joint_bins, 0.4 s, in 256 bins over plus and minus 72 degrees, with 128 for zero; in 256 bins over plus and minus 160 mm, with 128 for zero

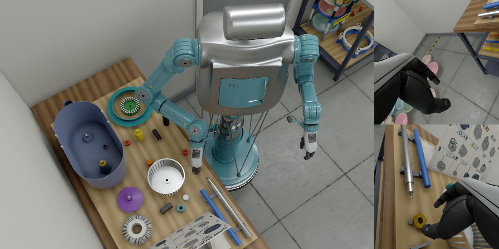R joints 1 38 -48 117 -11 -72 71, 328 -201 78, 0 -1 -100, 98 -18 0, 27, tips 15 18 124, 15 76 126, 6 44 74. L joints -19 14 3 138 6 -81 16, 319 280 188, 0 0 -100, -99 -13 0, 22, tips 15 -21 124, 15 -72 125, 6 -43 74. Torso joints 466. Base. Camera 979 -244 1775, -46 0 -89, 3 100 -2

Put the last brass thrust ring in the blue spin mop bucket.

127 126 127 121 126 134 129 73 128 128 128 128 128 128 128 128 128 128 128 128 128 128 128 128 58 128 128 128 128 128 128 128 128 128 128 128 128 128
